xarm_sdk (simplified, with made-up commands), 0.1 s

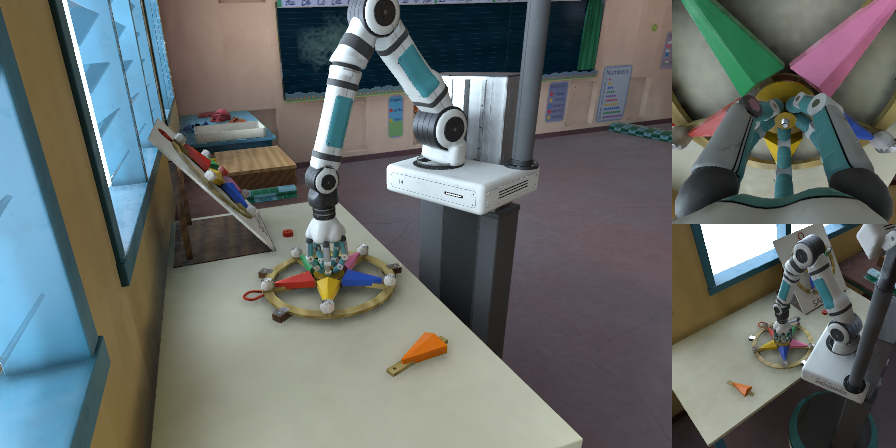R 417 -84 53, -1 0 -100, 4 100 0, 21, tips 0 -15 147, 16 -5 147, 12 17 147, -12 16 147, -16 -5 146. Base. Camera 1074 771 610, -58 -72 -37, -76 64 -5
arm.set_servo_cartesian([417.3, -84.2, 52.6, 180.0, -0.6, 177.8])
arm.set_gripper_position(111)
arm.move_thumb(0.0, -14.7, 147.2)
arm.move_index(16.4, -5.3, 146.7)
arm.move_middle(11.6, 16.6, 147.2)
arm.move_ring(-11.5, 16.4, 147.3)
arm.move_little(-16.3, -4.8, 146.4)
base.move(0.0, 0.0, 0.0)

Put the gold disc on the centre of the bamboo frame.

arm.set_servo_cartesian([416.8, -84.1, 47.9, 180.0, -0.5, 177.8])
arm.set_gripper_position(33)
arm.move_thumb(0.0, -6.4, 142.6)
arm.move_index(5.4, -1.3, 140.7)
arm.move_middle(1.6, 7.6, 141.2)
arm.move_ring(-2.5, 4.4, 139.3)
arm.move_little(-7.3, -0.9, 141.4)
base.move(0.0, 0.1, 0.0)
